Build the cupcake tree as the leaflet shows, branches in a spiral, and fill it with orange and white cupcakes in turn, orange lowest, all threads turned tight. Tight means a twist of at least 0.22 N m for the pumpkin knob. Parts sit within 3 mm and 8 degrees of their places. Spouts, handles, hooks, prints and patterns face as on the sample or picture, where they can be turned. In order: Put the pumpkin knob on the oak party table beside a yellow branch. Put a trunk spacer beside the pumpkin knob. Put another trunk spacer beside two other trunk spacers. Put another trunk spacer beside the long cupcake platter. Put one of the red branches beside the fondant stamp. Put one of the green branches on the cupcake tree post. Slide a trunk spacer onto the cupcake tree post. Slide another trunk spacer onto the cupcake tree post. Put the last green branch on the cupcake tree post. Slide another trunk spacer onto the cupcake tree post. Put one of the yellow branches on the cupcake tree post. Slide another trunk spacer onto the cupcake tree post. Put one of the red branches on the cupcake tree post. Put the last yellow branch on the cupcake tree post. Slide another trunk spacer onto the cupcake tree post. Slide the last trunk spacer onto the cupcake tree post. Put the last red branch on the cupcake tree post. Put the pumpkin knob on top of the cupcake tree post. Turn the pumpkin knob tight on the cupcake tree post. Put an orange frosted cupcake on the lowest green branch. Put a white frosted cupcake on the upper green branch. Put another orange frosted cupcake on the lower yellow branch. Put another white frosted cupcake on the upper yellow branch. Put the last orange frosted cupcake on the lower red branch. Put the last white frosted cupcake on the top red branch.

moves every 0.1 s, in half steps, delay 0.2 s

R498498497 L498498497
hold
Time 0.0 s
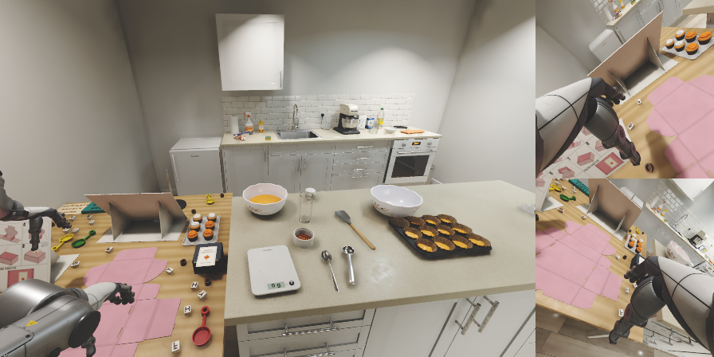C524 R399636337500600500501500600104t509490633i525612635m507613635r489613631e400552232 L302630414500600500499500400103t509510633i525388635m506387635r489387631e218582361

Rr500489501
Rr499455493
Ri501500500r499437468
Rr500446443
Rr501475449
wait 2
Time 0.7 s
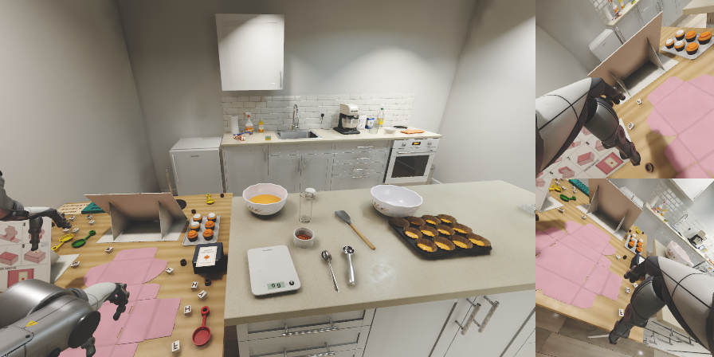C524 R399636337500600500501500600104t509490633i526612635m507613635r488548600e400552232 L302630414500600500499500400103t509510633i525388635m506387635r489387631e218582361

Rr500500498
Rr500500499
Lr500511501
Lr499545493
Li501500500r499563468
Lr500554443
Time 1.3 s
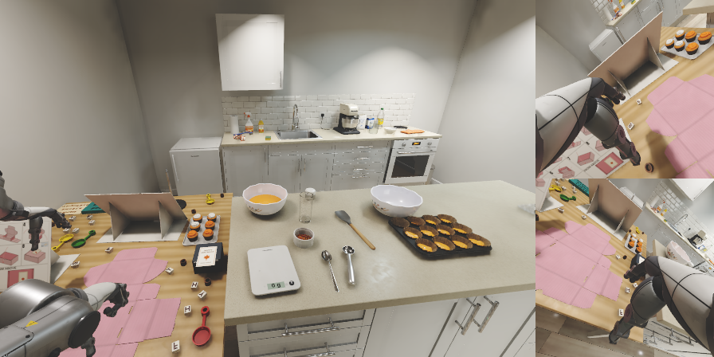C524 R399636337500600500501500600104t509490633i526612635m507613635r489544572e400552232 L302630414500600500499500400103t509510633i525388635m506387635r489394632e218582361

Lr501526449
hold
Lr501500492
Lr500500498
R497496502
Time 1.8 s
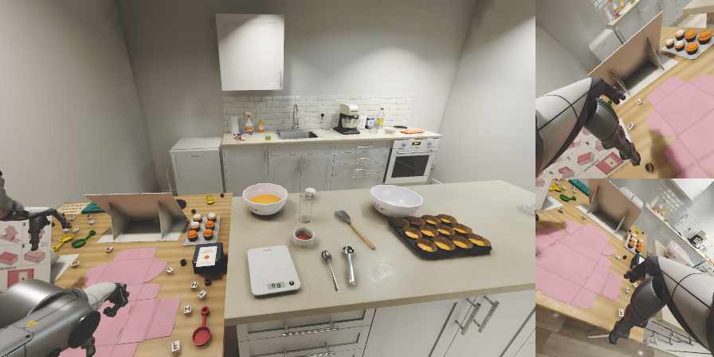C524 R399636337500600500501500600104t509490633i526612635m507613635r489544572e400552232 L302630414500600500499500400103t509510633i526388635m506387635r489457573e218582361

R490494511506496501500 Lr500500499
R481492526512492504500
R471488544517490508500e527520523
R461480561523486509500e533522533
R451472576530484509500e542534540 L497498499
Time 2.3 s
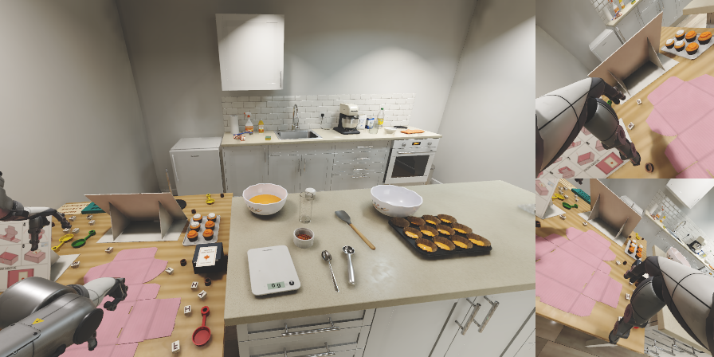C524 R396635342497600505497494600104t509490633i526612635m507613635r489544572e403554233 L302630414500600500499500400103t509510633i526388635m506387635r489457571e218582361

R443464589538484511500e549546547
R438454599542486514500e554556558
R438446604545488514500e554562570
R437442609546492513500e553570580
R439442608544500512500e548574593
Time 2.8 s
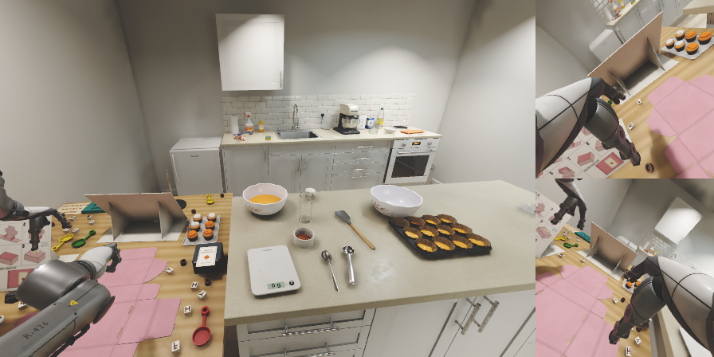C524 R384627364486594531486467593104t509490633i526612635m507613635r489544572e413564244 L302630414500600500499500400103t509510633i526388635m506387635r489457571e218582361

R439446608539506513500e540578607
R439452605533510510500e531578618
R443466600522516505500e515574631
R447480596511520498500e501568635
R458498586497522492500e489566631
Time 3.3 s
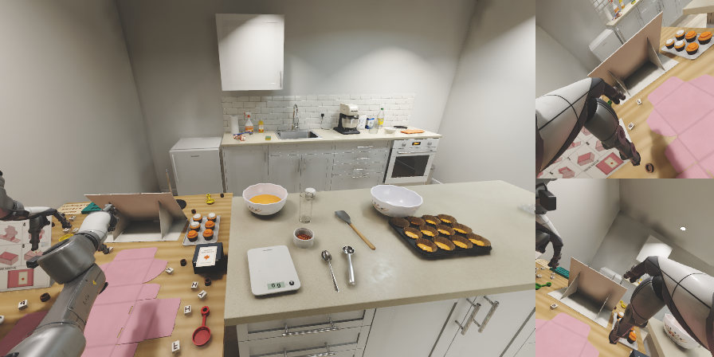C524 R367611398478574564492434574104t509490633i526612635m507613635r489544572e425582269 L302630414500600500499500400103t509510633i526388635m506387635r489457571e218582361

R478516569484520486500e483562611
R497530547472514482500e479554589
R509538525465508482500e481546567
R513542509461500484500e485544550
R508542495459490488500e487540539
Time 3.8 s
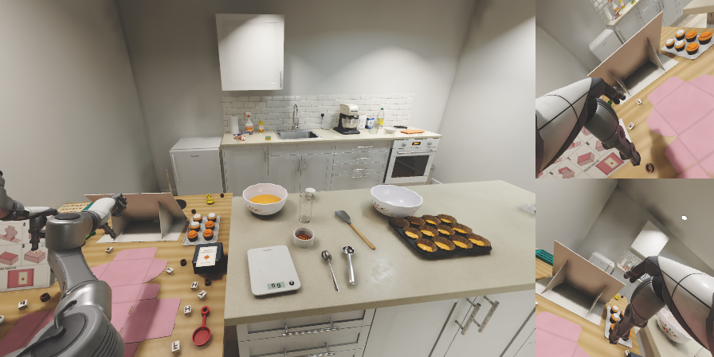C524 R363616418495584555498445584104t509490633i526612635m506613635r489544572e423598299 L302630414500600500499500400103t509510633i526388635m506387635r489457571e218582361

R502540485461484494500e487534532
R494536475462480500500e490536525
R486530471466478505500e491534523
R482522471470480512500e493528519
R479518471472484516500e492522517
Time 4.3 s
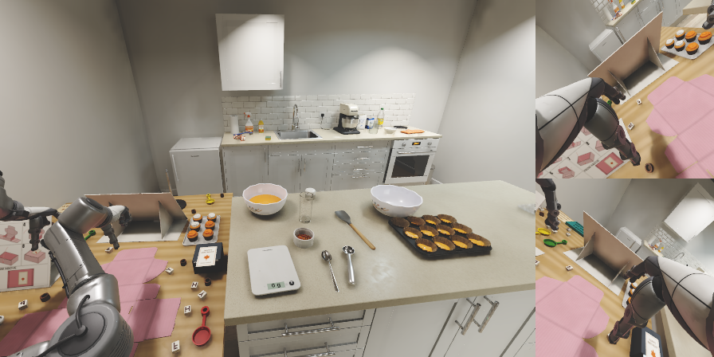C524 R364628414495598520484479596104t509490633i526612635m506613635r489544572e420608308 L302630414500600500499500400103t509510633i526388635m506387635r489457571e218582361

R478512474476488518500e493518514
R482506479480492517500e493514514
R484502482485494514500e493512514
R487500487489496509500
hold
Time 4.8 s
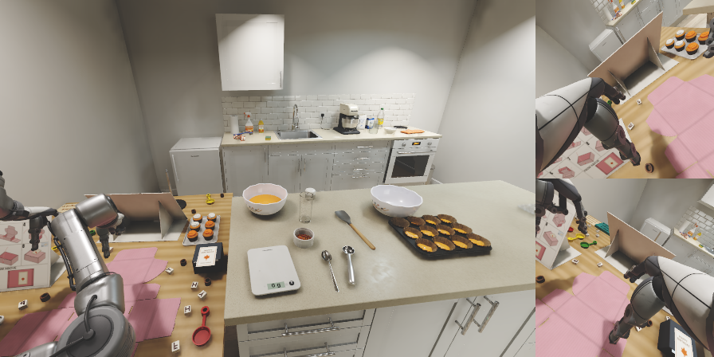C524 R358632407480598498473497596104t509490633i526612635m507613635r489544572e419613311 L302630414500600500499500400103t509510633i526388635m506387635r489457571e218582361

hold
R498498497500500500500
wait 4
R495496496
R495494496
hold
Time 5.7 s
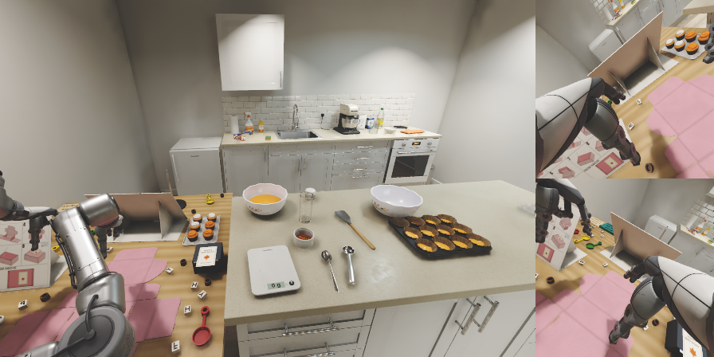C524 R357633405475597492471500596104t509490633i526612635m506613635r489544572e419613312 L302630414500600500499500400103t509510633i526388635m506387635r489457571e218582361

hold
hold
B498498504
B495493514
B490486527
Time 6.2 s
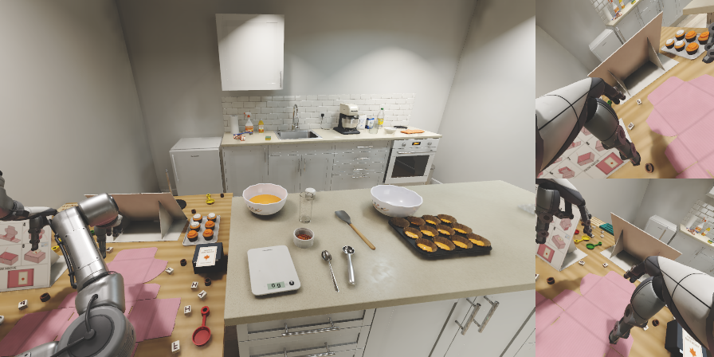C524 R356632405475597492471500596104t509490633i526612635m506613635r489544572e419613312 L302630414500600500499500400103t509510633i526388635m506387635r489457571e218582361

B486479539
B482473550
B479469559
B477465566
B476462571
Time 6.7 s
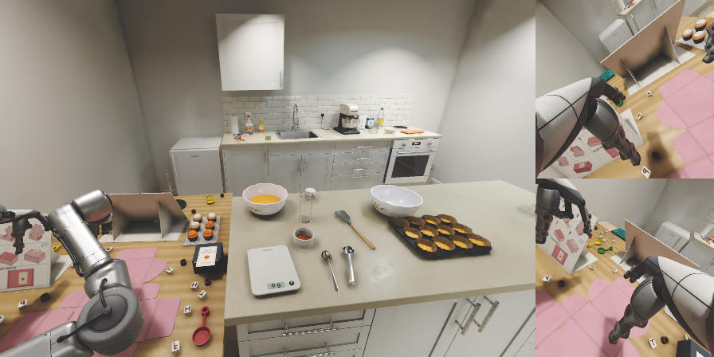C524 R344632408477597489458500591104t509490633i526612635m506613635r489544572e419613322 L289630409500600500513500401103t509510633i526388635m506387635r489457571e214582347

B475460575
B475460575
B475462572
B477464568
B479467561
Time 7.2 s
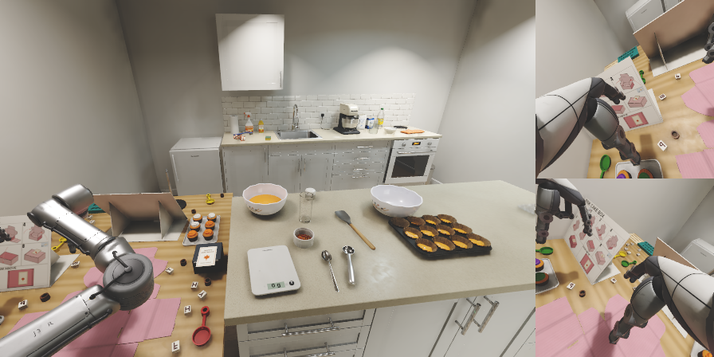C524 R319632408481597483435500576104t509490633i526612635m506613635r489544572e414613346 L265630395500600500540500408103t509510633i526388635m506387635r489457571e210582315

B482472552
B485478543
B489485531
B493491518
B497497507
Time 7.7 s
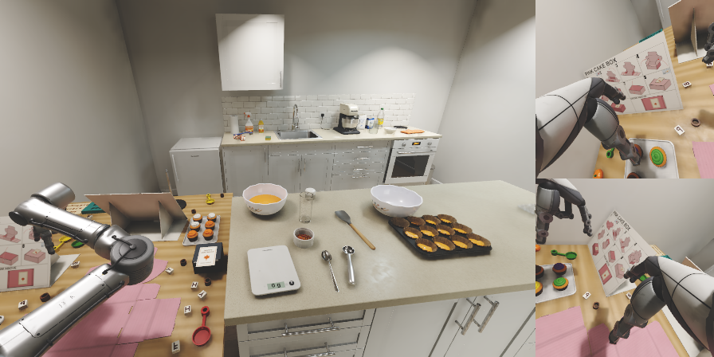C524 R301632405484597479421500561104t509490633i526612635m506613635r489544572e406613365 L251630380500600500558500418103t509510633i526388635m506387635r489457571e213582289

R501498497
hold
hold
hold
Rt501504501i500497501m500498500 L493460497t501496501i500503501m500502500
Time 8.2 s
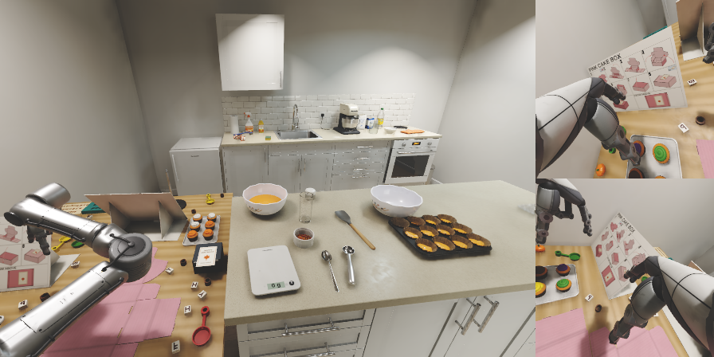C524 R298632404485597479419500559104t509490633i526612635m506613635r489544572e404613367 L249630378500600500559500420103t509510633i526388635m506387635r489457571e214582285

R493498493t501508501i500494501m500494500 L478422500t501492501i500507501m500506500
R468498476t502510500i500491500m500491500 L453404501t502490500i500510500m500509500
R438500454502502499500t502511500i500490500m500489500 L428408503t502491500i500510500m500511500
R413504442503504498500t502510500i500491499m500489500 L407420507t500497500i499500500m500503500
R400508433504506500500t501505500i500491500m500489500 L395434510t501480501i499509501m500511500r500499498
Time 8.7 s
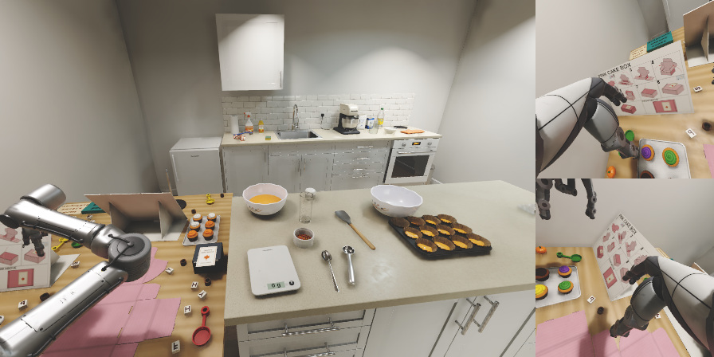C524 R296632402485597479420500559092t510498634i526605636m506607635r489544572e402614368 L244617379500600500559500420092t510502634i526395636m506393635r489457571e215576283

R398512430506508501500t501504500i500496500m500495500 L386450511t500498500i500502500m500502500r500499500
R401516431506510501500t501504500i500496500m500495500 L388462510i501501499m500502500r500500501
R401520431506510501500t500505500m500498500 L401474509t499503499m501500500
R401524431506510498500t501517499i499491500m500492499r500500497 L421486506t499504499i500500499m500499500
R404528431506510498500t500501500i500499500m500499500r501500500 L456494502i500501500
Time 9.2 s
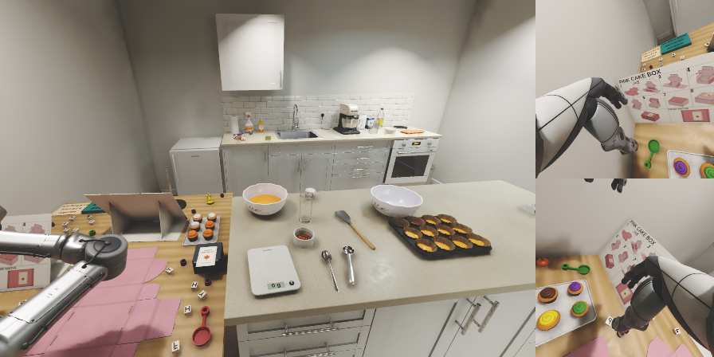C524 R269636386485597484424499565070t512508634i526595636m506594635r489544572e380620374 L216600383501600499559499419074t511493634i525402636m506402635r489456571e213572280

R404530431507510500500r500500501 L487498499m500499500
R405534433507510500500
R405538433509512499500i500501500e386520478
R405544433508512497500e388520470
R406546434506510498500e391518463 L500500496
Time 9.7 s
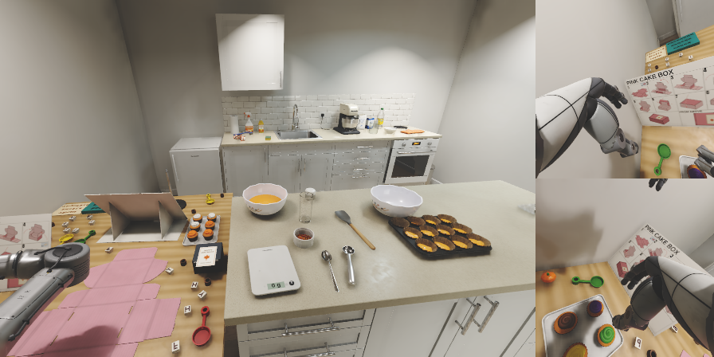C524 R239645367485598492431495572064t512511634i526592635m506591635r489544572e350626374 L205598385500600500559500420079t511497633i526401635m507401635r489457572e214573281

R408548438506510498500
R410550437507512500500
R411554438507512500500
R412558440506510498500
R413560442506508498500e411516428
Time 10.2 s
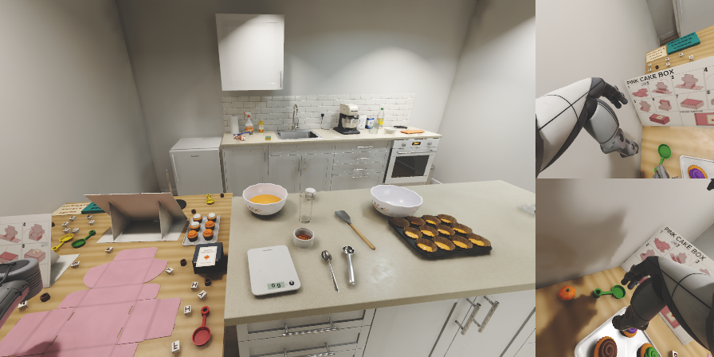C524 R215657351486599499439493579065t512511634i525592636m506592635r489544572e319631363 L204598385500600500559500420079t511497633i526401635m507401635r489457572e214573281

R417558444504508500500e419514426
R431552452503506501500e434516431
R449542464503504501500e452512443
R472524482
R493508497501502502500
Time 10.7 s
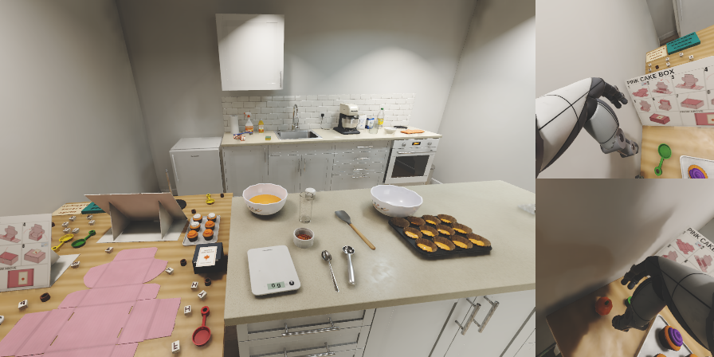C524 R192673336489599504445490583065t512511634i525592636m506592635r489544572e296635344 L204599385500600500559500420079t511497633i526401635m507401635r489457572e214573281

hold
hold
hold
hold
R504498500 L505496497
R506498501 L507496496
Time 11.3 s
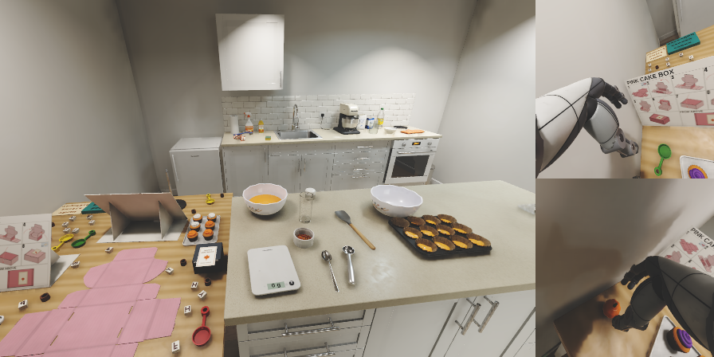C524 R188677334489599506446489584065t512511634i525592636m506592635r489544572e292636340 L204598385500600500559500420079t511497633i526401635m507401635r489457572e214573281

hold
R503498501
hold
hold
R501516502t501504500i500497500m500497500
R500532504i500495500m500495500
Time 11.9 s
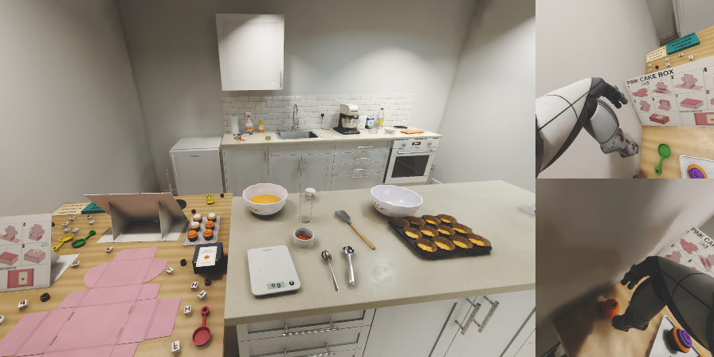C524 R188677335489599505446489584065t512511634i525592636m506592635r489544572e292636341 L205598384500600500559500420079t511497633i526401635m507401635r489457572e214573280

R502538503
R502538503t500505500i500498500r500500499
R503538501t500501500i500499500
R502534499t500503500i500498500m500498500
R502520499t500499500i500499500m501500500
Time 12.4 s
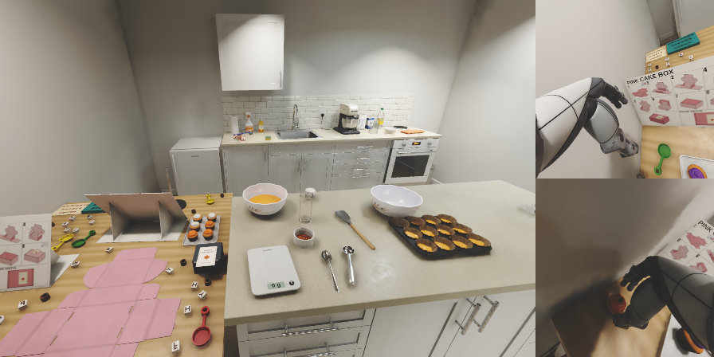C524 R188686336489599505446489583055t513516634i525587636m506587635r489544571e293641339 L205598384500600500559500420079t511497633i526401635m507401635r489457572e214573280

hold
Rm500501500
hold
Rt500502500i500498500m500498500
Rt501505500i500495500m500495500
Rt501508500i500491500m500491500
Rt502510500i500490500m500490500
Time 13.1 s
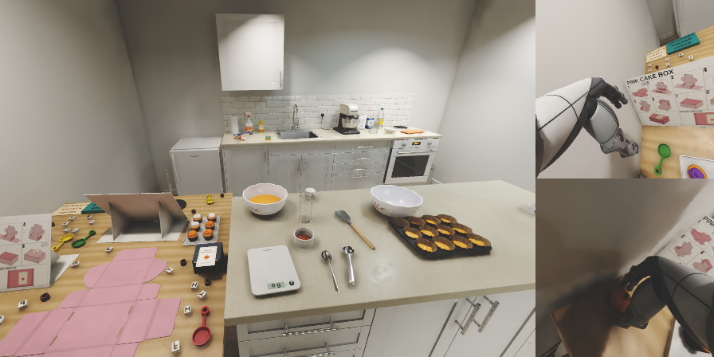C524 R188690335489599505446489584053t513516634i525585636m507586635r489544571e293644338 L205598384500600500559500420079t511497633i526401635m507401635r489457572e214573280

Rt502510500i500489500m500489500
Rt500501500i500498500m500495500
Rt500503499i500498499m500499499
Rt501511498i499496499m500497498r500500498
Rt501516496i499494498m500495497r500500497
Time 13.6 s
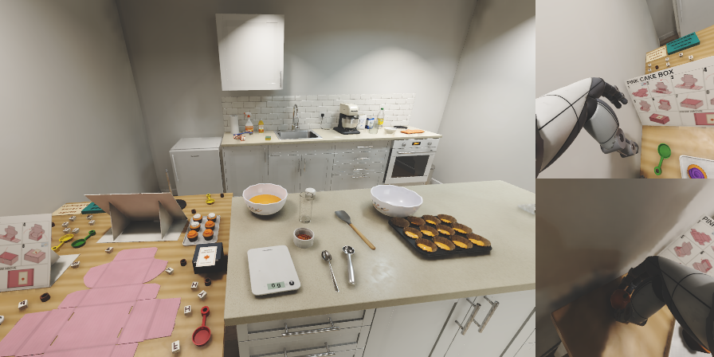C524 R188690336489599505446489584037t514522635i526576636m507576636r489544571e293644338 L205598384500600500559500420079t511497633i526401635m507401635r489457572e214573280

Rt501512498m500495499r500500497
Rt501512498i499492499m500494499r500500497
Rt501511498i499492499r500500497
Rt501512498m500493498r500500497
Rt501512498r500501497
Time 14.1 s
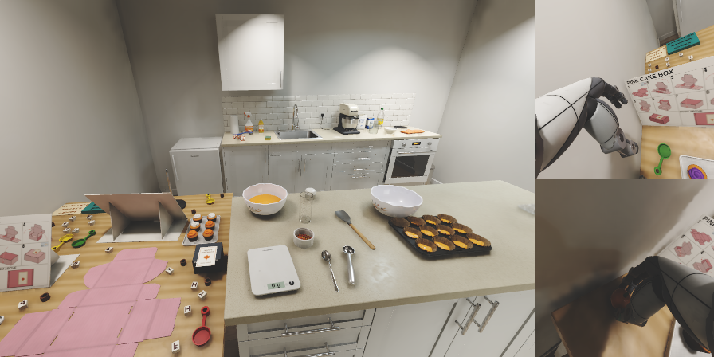C524 R188690336489599505446489584036t514524634i526576636m507576636r489544567e293644338 L205598384500600500559500420079t511497633i526401635m507401635r489457572e214573280

Rt501512498r500501497
R504492500t501512498r500501497
R509462503t501512498m499494498r500501497e502478515
R516428511t501512497e506460527
R533408526t501514497r500501499
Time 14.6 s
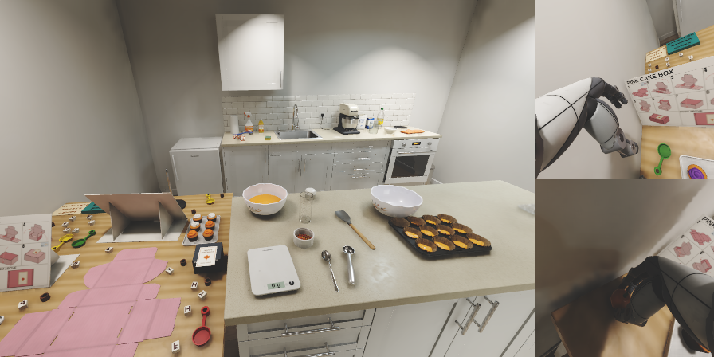C524 R188689336489599505446489584036t514524634i526576636m507576635r489545562e293643338 L204598384500600500559500420079t511497633i526401635m507401635r489457572e214573280

R548402538t501515497i499492498m500493498r500501499
R560408549t501517497i499491498m500492498
R567416557t501518496m500492497e555464560
R575426561t501518496e562466560
R579432564t501517496e567468557
